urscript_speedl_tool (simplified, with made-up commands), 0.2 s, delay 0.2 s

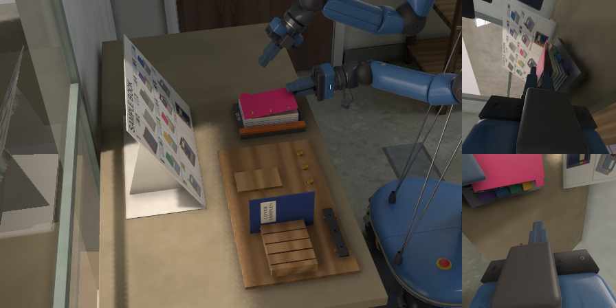R 45 1000 1603, -63 76 -15, -76 -64 -11, 0. L 117 1039 1508, -97 7 -24, 4 99 14, 12. Base. Camera 1109, -3 64 77, 100 5 0

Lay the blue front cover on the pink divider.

right: speedl(in_tool([0.000, 0.000, 0.000, 0.00, 0.00, 0.00]), a=5)
right: rq_move(255)
left: speedl(in_tool([0.037, 0.009, -0.042, -0.03, 0.20, 0.01]), a=5)
left: rq_move(222)
set_base([0.000, 0.000, 0.00])
